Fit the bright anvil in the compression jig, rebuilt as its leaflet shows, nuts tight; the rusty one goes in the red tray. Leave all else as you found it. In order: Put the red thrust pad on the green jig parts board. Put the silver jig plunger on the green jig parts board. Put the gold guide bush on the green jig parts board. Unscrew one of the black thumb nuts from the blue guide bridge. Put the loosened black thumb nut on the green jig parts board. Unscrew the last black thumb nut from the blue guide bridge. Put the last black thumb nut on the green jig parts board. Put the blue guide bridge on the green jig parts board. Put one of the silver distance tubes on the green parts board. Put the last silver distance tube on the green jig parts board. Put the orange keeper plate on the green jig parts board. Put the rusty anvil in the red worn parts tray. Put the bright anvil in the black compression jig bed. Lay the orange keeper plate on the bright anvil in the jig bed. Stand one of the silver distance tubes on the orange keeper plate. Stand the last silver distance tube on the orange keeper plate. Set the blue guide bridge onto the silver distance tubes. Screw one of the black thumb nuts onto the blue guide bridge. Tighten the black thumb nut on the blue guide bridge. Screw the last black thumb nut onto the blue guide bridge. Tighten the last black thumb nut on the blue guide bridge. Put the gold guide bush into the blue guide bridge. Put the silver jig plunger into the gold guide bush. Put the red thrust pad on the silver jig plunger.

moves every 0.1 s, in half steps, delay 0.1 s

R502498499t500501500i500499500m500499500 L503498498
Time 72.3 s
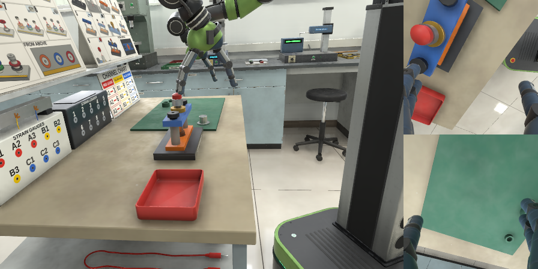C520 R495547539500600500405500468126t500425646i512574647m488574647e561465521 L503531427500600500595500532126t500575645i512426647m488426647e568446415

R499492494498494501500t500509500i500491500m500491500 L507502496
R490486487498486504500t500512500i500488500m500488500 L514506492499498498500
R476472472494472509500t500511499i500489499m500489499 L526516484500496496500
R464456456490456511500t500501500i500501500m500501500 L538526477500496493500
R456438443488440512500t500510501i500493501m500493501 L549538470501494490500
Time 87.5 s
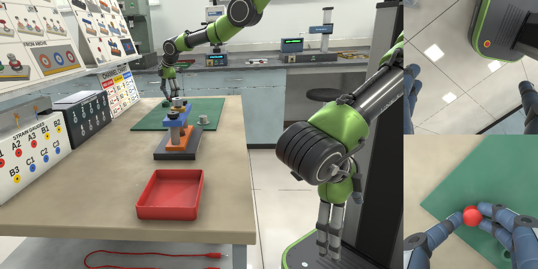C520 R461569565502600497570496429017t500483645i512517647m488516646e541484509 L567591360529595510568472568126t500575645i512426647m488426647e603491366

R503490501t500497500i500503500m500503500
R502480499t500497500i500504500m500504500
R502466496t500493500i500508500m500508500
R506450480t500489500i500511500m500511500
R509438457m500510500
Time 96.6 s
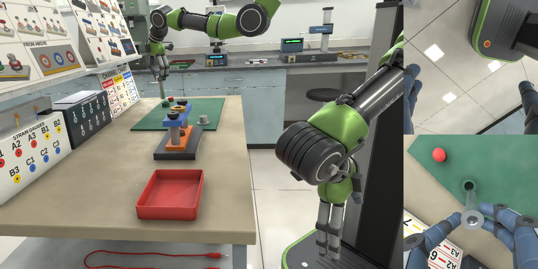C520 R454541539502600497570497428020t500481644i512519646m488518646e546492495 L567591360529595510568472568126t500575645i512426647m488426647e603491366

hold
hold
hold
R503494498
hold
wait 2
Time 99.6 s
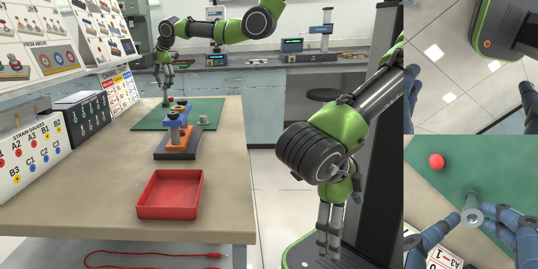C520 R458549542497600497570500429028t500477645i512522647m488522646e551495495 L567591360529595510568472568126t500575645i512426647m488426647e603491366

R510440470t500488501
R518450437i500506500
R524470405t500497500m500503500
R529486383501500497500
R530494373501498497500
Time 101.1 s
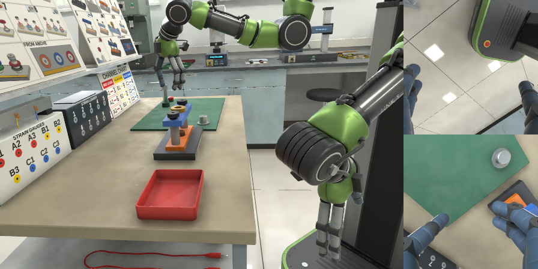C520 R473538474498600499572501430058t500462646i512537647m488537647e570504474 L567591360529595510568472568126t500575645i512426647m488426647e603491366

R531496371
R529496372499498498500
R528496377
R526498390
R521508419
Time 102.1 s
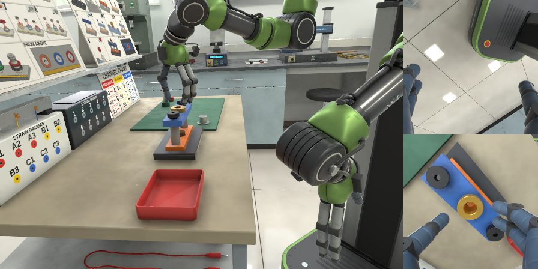C520 R482540434500600500572500431058t500462646i512537647m488537647e568502464 L567591360529595510568472568126t500575645i512426647m488426647e603491366

hold
hold
hold
R501500502
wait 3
R501506502
R499516503
R500522504
R501524502
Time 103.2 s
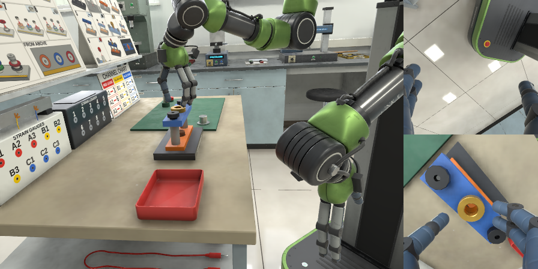C520 R482542434500600500573500431058t500462646i512537647m488537647e569502464 L567591360529595510568472568126t500575645i512426647m488426647e603491366

R501520502
R501516502
R503510501
hold
hold
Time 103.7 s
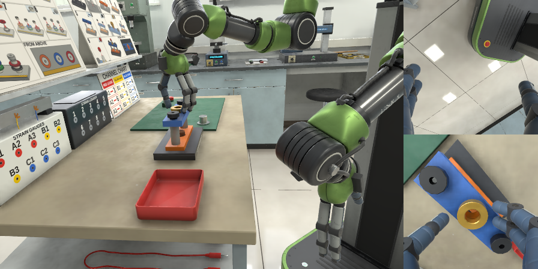C520 R482546434500600500572500431058t500462646i512537647m488537647e569503464 L567591360529595510568472568126t500575645i512426647m488426647e603491366

hold
R500500500t500504500i500496500m500496500
R500502500t500512500i500488500m500488500
Rt500512500i500488500m500488500
Rt500512500i500488500m500488500
Rt500505499i500496499m500496499
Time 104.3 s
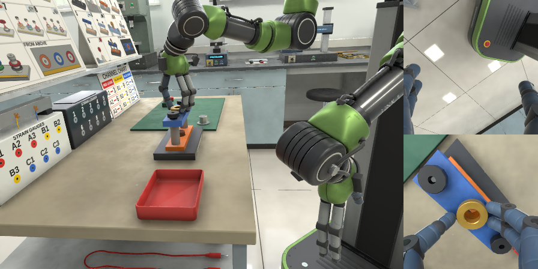C520 R481546434500600500572500431038t500472646i512527647m488527647e569503464 L567591360529595510568472568126t500575645i512426647m488426647e603491366

Rt500506498i500495499m500497499
R501498502498500497500t500509497i500491498m500493498
R501490502497500495500t500510497m500492498
R501474502t500510497i500490498
R503456501
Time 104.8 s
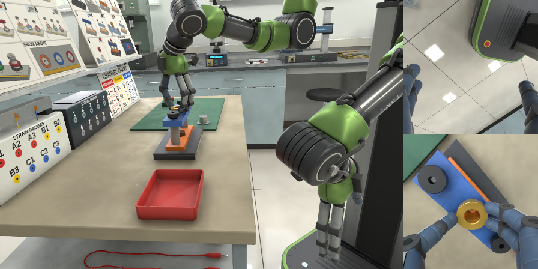C520 R481545434502600499572498431034t500475645i512526647m488525647e568502464 L567591360529595510568472568126t500575645i512426647m488426647e603491366

R504438502t500512497i500489497m500491498
R507428507500498500500
R513436529500494500500t500513496i500488496m500490497
R522452555499490498500
R531476584499488498500t500515495i500486496m500488497
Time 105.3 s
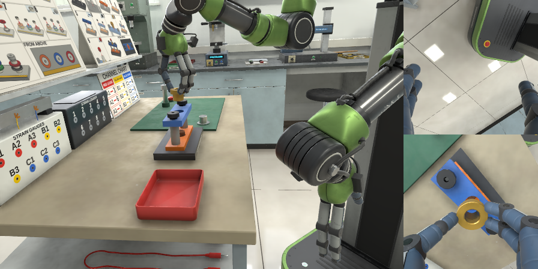C520 R483533437502600498574497433033t500475645i512526647m488525646e567502464 L567591360529595510568472568126t500575645i512426647m488426647e604491366

R538490604500484500500
R544508614500482500500t500516495i500485496m500487497
R544520614501482502500
R544538609501484502500
R540550604501484502500
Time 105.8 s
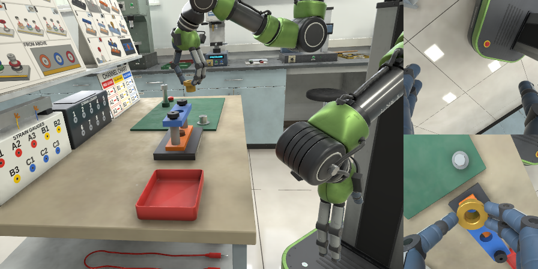C520 R491533461502600498582497443033t500475645i512525647m488525647e580505473 L567591360529595510568472568126t500575645i512426647m488426647e604491366

R539562598500484500500
R537570595500486500500
R536574593502486499500
R537574590503486501500
R533574581501488502500
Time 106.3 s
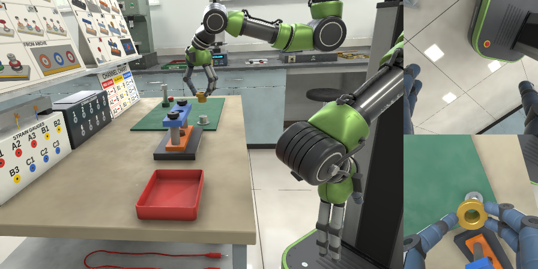C520 R499548483503600498588496453033t500475645i512525647m488525647e597506477 L567591360529595510568472568126t500575645i512426647m488426647e603491366

R527572568501490502500
R518560545
R512548523
R505534509
R503524501
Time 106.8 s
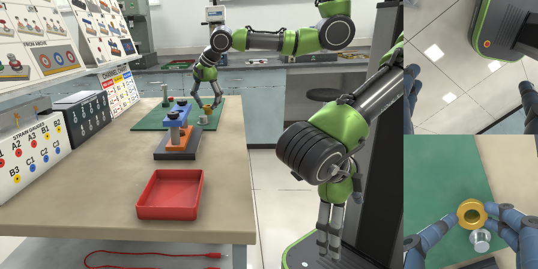C520 R503563494503600498591497458033t500475645i512525647m488525647e603505475 L567591360529595510568472568126t500575645i512426647m488426647e603491366

R502512499
R502504499
hold
R503500501500498500500
hold
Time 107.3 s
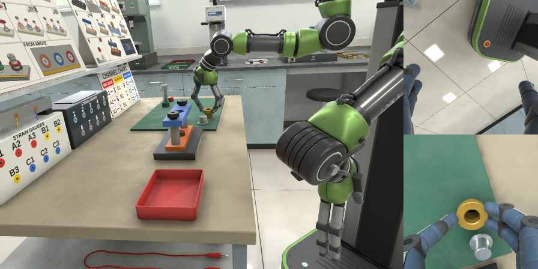C520 R503565494503600499591497458032t500475645i512525647m488525647e603505475 L567591360529595510568472568126t500575645i512426647m488426647e603490366

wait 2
R502498499t500512496i500489497m500490497
R502496499t500504499i500496499m500497499
R502494499t500499500i500501500m500501500
R501492502t500498500i500502500m500502500
R500482500t500497500i500503500m500503500
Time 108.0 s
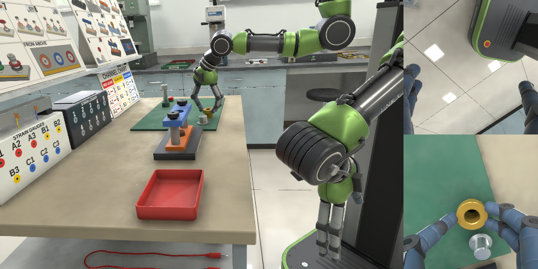C520 R503565494503600499591497458035t500474645i512526647m488526647e603505475 L567591360529595510568472568126t500575645i512426647m488426647e603490366

R500468496500502500500t500496500i500504500m500504500
R494448478500510500500t500491500i500509500m500510500
R484434458500518500500i500507500m500508500
R472428431500528500500
R463430413502534499500
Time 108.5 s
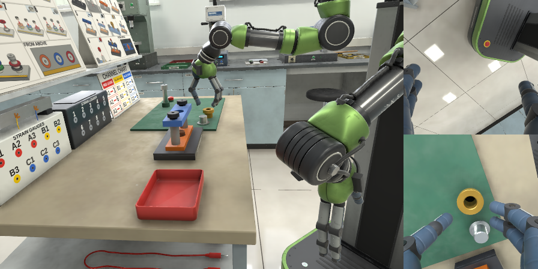C520 R502557491503600499589497454051t500466645i512534647m488534647e602505476 L567591360529595510568472568126t500575645i512426647m488426647e603490366

R457434400502540499500
R455436396500542500500t500499500
R456440393500542500500
R456446393500542500500
R459462399501540502500
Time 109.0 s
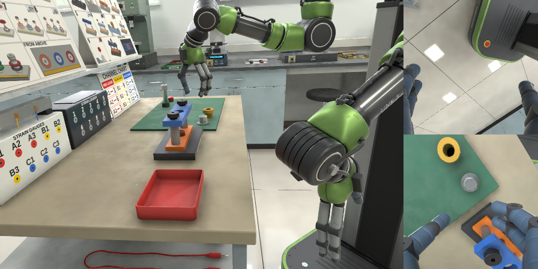C520 R492542469502600499571498430055t500463645i512536647m488536647e586506476 L567591360529595510568472568126t500575645i512426647m488426647e603491366

R462478408502536503500
R473498432502528503500
R484510458501518502500
R493512481
hold
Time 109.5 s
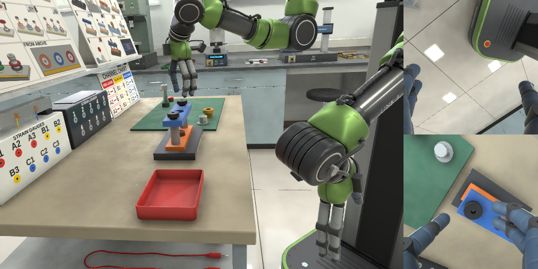C520 R484539451500600501551501414055t500463645i512536647m488536647e571503468 L567591360529595510568472568126t500575645i512426647m488426647e603491366

hold
hold
R501506502t500504500i500496500m500496500
R501514502i500497500
R501520502t500503500i500497500
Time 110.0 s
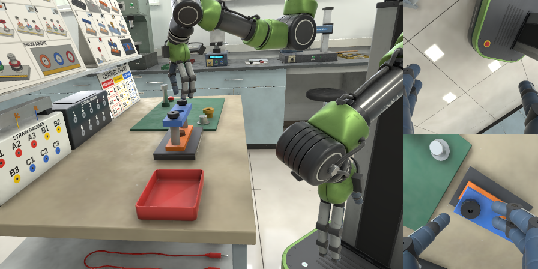C520 R484540450500600500550500413054t500464645i512535647m488535647e570503468 L567591360529595510568472568126t500575645i512426647m488426647e603491366

R501520502498500501500t500505499i500496499m500496499
R501520502t500501500i500499500m500499500
R501516502
Rt500498501
R503502501
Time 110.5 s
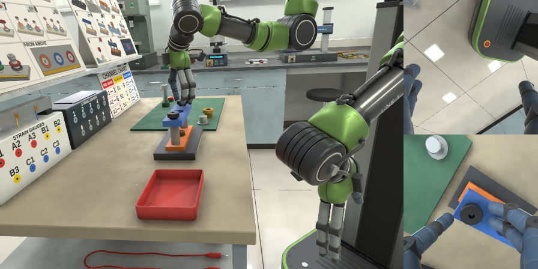C520 R483545450500600500550500413046t500468645i512532647m488532647e571504468 L567591360529595510568472568126t500575645i512426647m488426647e603491366

hold
hold
R503502501t500505500i500496500m500495500
R502504499t500512500i500488500m500488500
R502504499t500512500i500488500m500488500
Rt500513500i500488500m500487500
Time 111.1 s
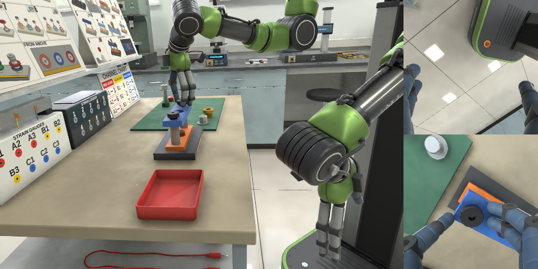C520 R483546450500600500550500413039t500471646i512528647m488527647e571504468 L567591360529595510568472568126t500575645i512426647m488426647e603491366

Rt500504499i500497499m500497499
R503498501500498500500t500514494i500489496m500490496
R503500501500488500500t500524488i500481492m500482492
R503498501500472500500t500529485i500477491m500478491
R503498501500446500500t500527486i500477491
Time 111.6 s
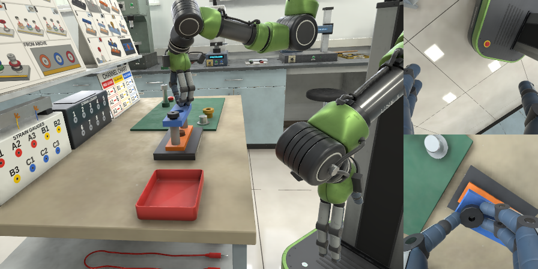C520 R483546450500600500552500415022t500480645i512520646m488519646e571504468 L567591360529595510568472568126t500575645i512426647m488426647e603491366

R503496498500422500500t500527486i500476490m500478491
R503496498501408502500
R503496498501406502500
R503496501499424503500
R503496501499446503500
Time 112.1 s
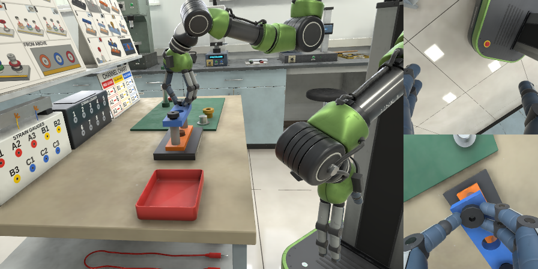C520 R483546450501600500590499456021t500481644i512520646m488518646e578505472 L567591360529595510568472568126t500575645i512426647m488426647e604491366

R503496501499470503500
hold
hold
hold
R503496501500494500500t500521491i500482493m500483494
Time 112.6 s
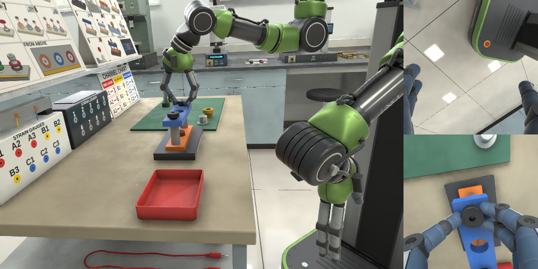C520 R483546450500600500598500479021t500481644i512520646m488518646e581506473 L567591360529595510568472568126t500575645i512426647m488426647e603491366

R503496501500488500500t500507497i500494498m500494498
R508496502t500499500i500501500m500501500
R514494503t500498500i500502500m500502500
R523494507t500498500i500503500m500503500
R532496513t500498499i500505500m500504500
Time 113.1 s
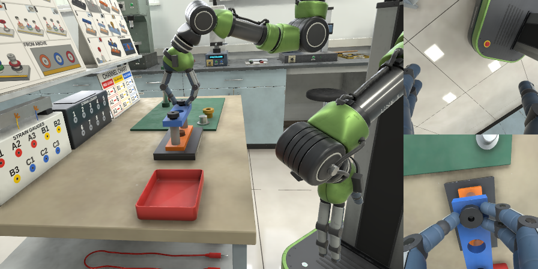C520 R484546450500600500599500484026t500477645i512521646m488520646e582506474 L567591360529595510568472568126t500575645i512426647m488426647e603491366

R541498522t500490499i500512500m500513500
R549500526500500500500t500482499i500519500m500520500
R552500524t500474498i500525500m500526500
R548500513t500468497i500525500m500527500
R524498490t500482500i500518500
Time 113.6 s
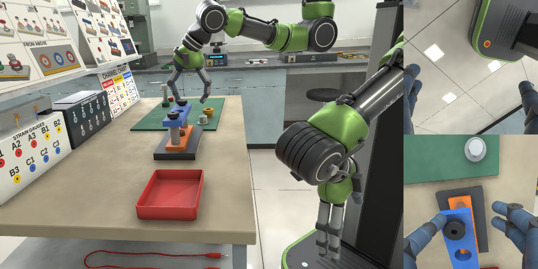C520 R492545454500600500599500484068t500454645i512540647m488539647e591506477 L567591360529595510568472568126t500575645i512426647m488426647e603491366

R504498465t500496501
R503500440t500505502
R516500427m500501500
R536498433t500505501
R552498454t500509502
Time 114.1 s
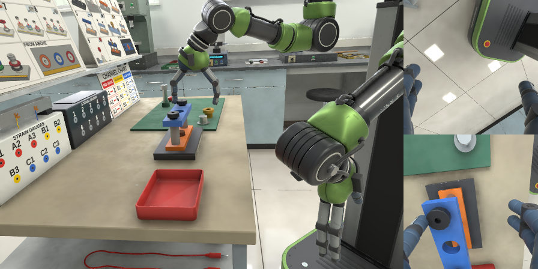C520 R495545446500600500599500484107t500434644i512558647m488558647e591506477 L567591360529595510568472568126t500575645i512426647m488426647e603490366

R550498493t500509502
R534498529t500504501
R509500560t500499500
R487500574
R465498569
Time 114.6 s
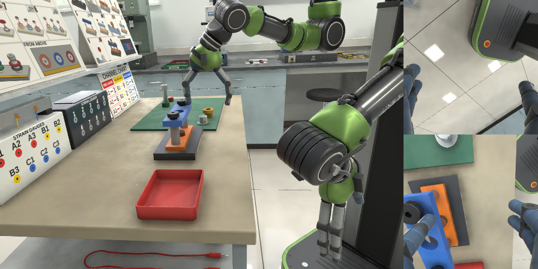C520 R503545445500600500599500485096t500445646i512558647m488558647e597506479 L567591360529595510568472568126t500575645i512426647m488426647e603491366

R452498548t500490498
R453498508t500488498
R468498470t500492498
R494498440t500499500
R516496427
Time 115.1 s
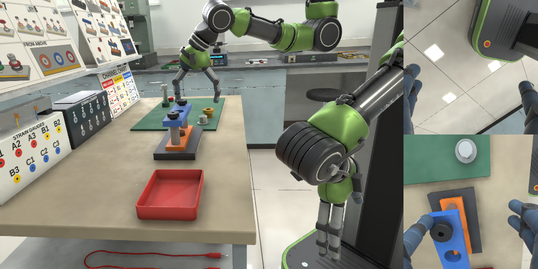C520 R495546452500600500599500484102t500439645i512558647m488558647e592506477 L567591360529595510568472568126t500575645i512426647m488426647e603490366

R537496435t500505501
R550498455t500509502
R548498494t500509502
R534498529t500504501
R509500560t500499500
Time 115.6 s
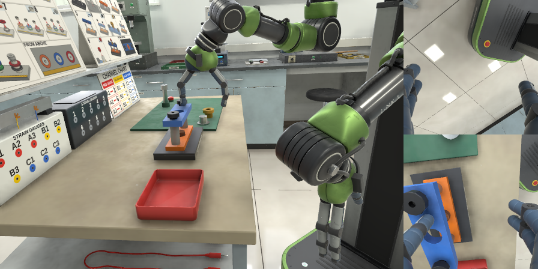C520 R501545441500600500599500484099t500442646i512558647m488558647e594506478 L567591360529595510568472568126t500575645i512426647m488426647e603491366

R487500574
R467500569
R453500550t500490498
R451500509t500487498
R466500471t500491498
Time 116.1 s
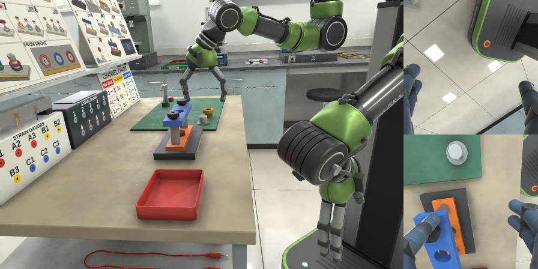C520 R499545454500600500599500484095t500446646i512558647m488558647e596506478 L567591360529595510568472568126t500575645i512426647m488426647e603490366

R492498441t500499500
R518496426
R537496435t500504501
R550496455t500508502
R548498494t500509502
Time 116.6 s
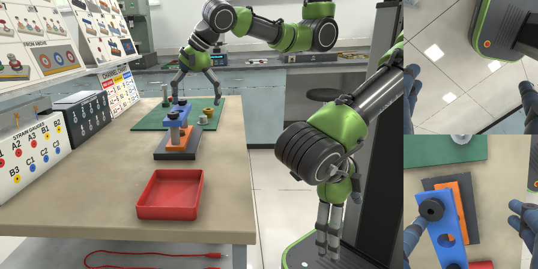C520 R496545443500600500599500484106t500435644i512558647m488558647e591506477 L567591360529595510568472568126t500575645i512426647m488426647e603491366

R534498529
R510500559t500501500
R487500574t500498500
R467500569t500495499
R454500552t500490498
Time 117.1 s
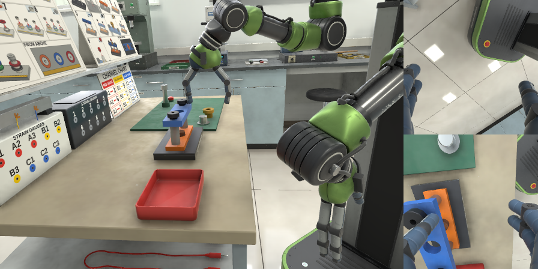C520 R502545449500600500599500485091t500449647i512558647m488558647e598506479 L567591360529595510568472568126t500575645i512426647m488426647e603490366

R461498528t500487498
hold
Rt500499500
R503496501t500502500
Rt500503500
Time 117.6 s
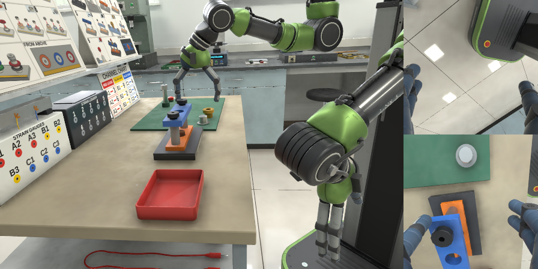C520 R496545456500600500599500484103t500438645i512558647m488558647e595506478 L567591360529595510568472568126t500575645i512426647m488426647e603491366

R501498497
R495500480
R491498459
R501498436
R517498424
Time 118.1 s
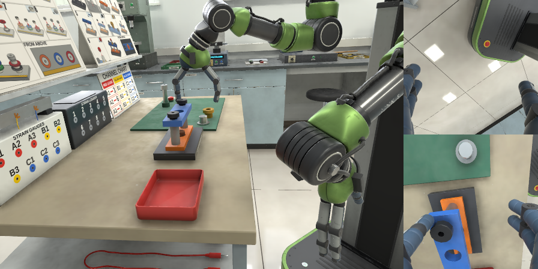C520 R495545453500600500599500484100t500441645i512558647m488558647e593506477 L567591360529595510568472568126t500575645i512426647m488426647e603491366

R537498430
R551498453t500510503
R551498495t500510503
R535498530t500503501
R510498562t500499500
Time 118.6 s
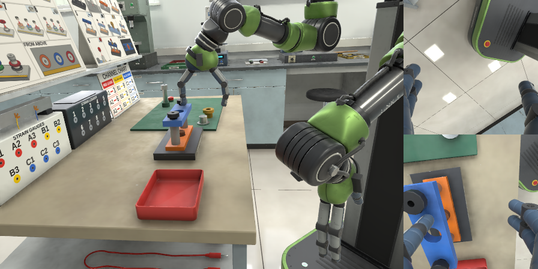C520 R501545441500600500599500484099t500442646i512558647m488558647e594506478 L567591360529595510568472568126t500575645i512426647m488426647e603491366

R487500574
R466498568t500497499
R454500547t500491498
R453500508t500489498
R468498470
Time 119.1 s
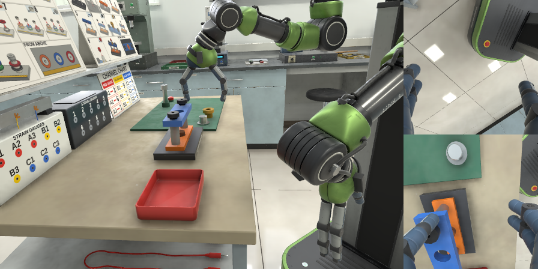C520 R499545454500600500599500484096t500444646i512558647m488558647e596506478 L567591360529595510568472568126t500575645i512426647m488426647e603490366

R494498440t500499500
R518496426t500502500
R538496432t500505501
R551498453t500510502
R548498494t500510502
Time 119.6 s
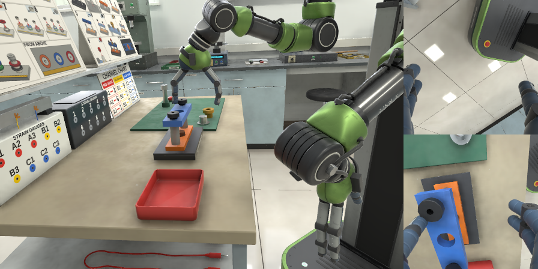C520 R496545443500600500599500484107t500434644i512558647m488558647e591506477 L566591360529595510568472568126t500575645i512426647m488426647e603491366

R535498530t500503501
R510500562
R487500574t500498500
R466498568
R454498547t500491499
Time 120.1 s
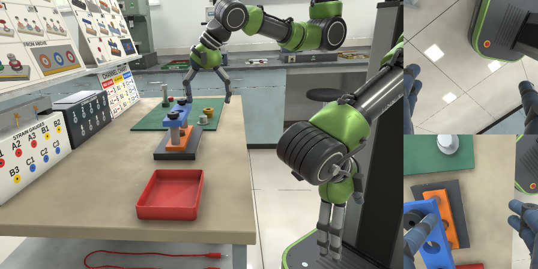C520 R503545449500600499599500485092t500449647i512558647m488558647e598506480 L567591360529595510568472568126t500575645i512426647m488426647e603491366

R453500508t500488498
R468500470
R494498440t500499500
R518496426t500502500
R538496432
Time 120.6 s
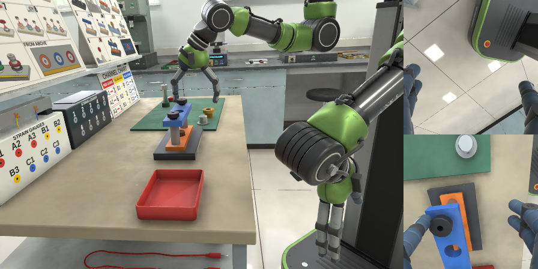C520 R494545450500600500599500484105t500436645i512558647m488558647e591506477 L567591360529595510568472568126t500575645i512426647m488426647e603490366

R552496454t500510502
R548498494t500510502
R533498531t500503501
R509500560t500499500
R487500574
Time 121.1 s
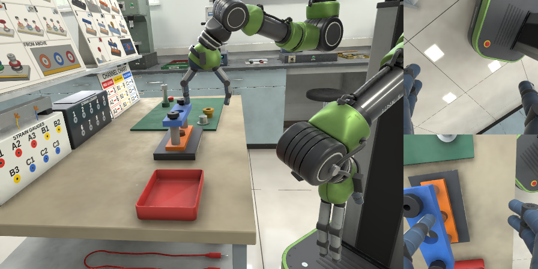C520 R503544443500600500599500484098t500443646i512558647m488558647e595506479 L567591360529595510568472568126t500575645i512426647m488426647e603491366

R467500569
R455500549t500491499
R453498508t500489498
R468498470
R494498440t500499500
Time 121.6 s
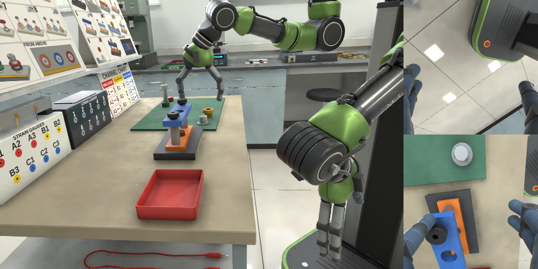C520 R497545454500600499599500484100t500441646i512558647m488558647e594506478 L567591360529595510568472568126t500575645i512426647m488426647e603490366

R518498426t500502500
R538496432t500505501
R551496453t500510502
R548498494t500510502
R533498531t500503501
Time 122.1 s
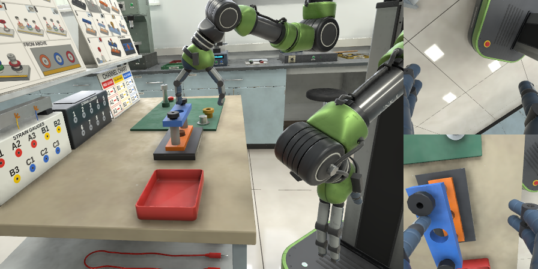C520 R499544441500600500599500484102t500439645i512558647m488558647e592506477 L567591360529595510568472568126t500575645i512426647m488426647e603491366

R510500562
R487500574t500498500
R466500568
R456500550t500491499
R463498527t500489498
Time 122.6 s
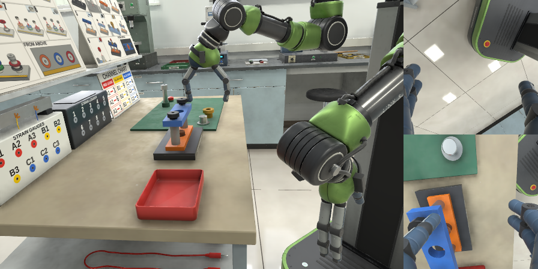C520 R501544452500600500599500485091t500449647i512558647m488558647e598506479 L567591360529595510568472568126t500575645i512426647m488426647e603490366

Rt500493498
Rt500499500
R503498501t500502500
hold
R501498497
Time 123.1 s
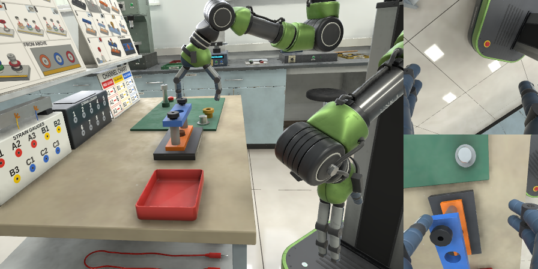C520 R496544455500600500599500484101t500440645i512558647m488558647e595506478 L567591360529595510568472568126t500575645i512426647m488426647e603491366

R493498481
R488498461
R497498438
R515498425
R537498430
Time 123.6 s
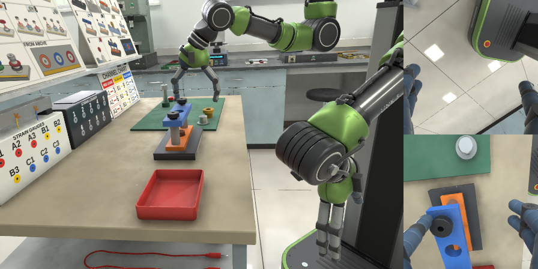C520 R494544450500600500599500484104t500437644i512558647m488558647e591506477 L567591360529595510568472568126t500575645i512426647m488426647e603491366

R552498451t500509502
R552498494t500509502
R535498530t500503501
R510498562
R487500574t500499500
